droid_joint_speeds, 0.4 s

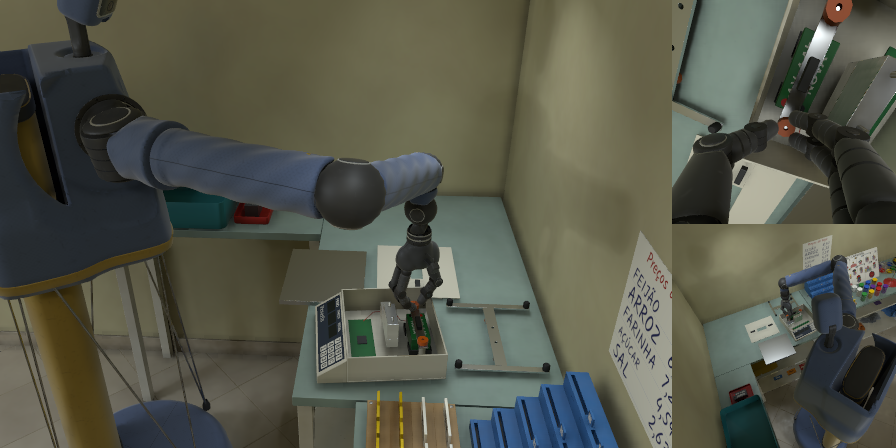R joints 100 62 -116 106 -72 -1 -41, 685 -473 88, 1 0 -100, -99 11 -1, 12, tips 0 -18 176, 15 15 177, -15 17 177. Torso joints 742. Base. Camera -78 -1553 1048, 39 78 -49, 89 -45 -1

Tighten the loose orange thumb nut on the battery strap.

[-0.14, 0.02, 0.15, -0.02, -0.06, -0.05, 1.77, 1.00, 0.000, 0.000, 0.000, 0.000, 0.000, 0.000, 0.000, 0.000, 0.000, 0.018, 0.000, 0.000, 0.000]
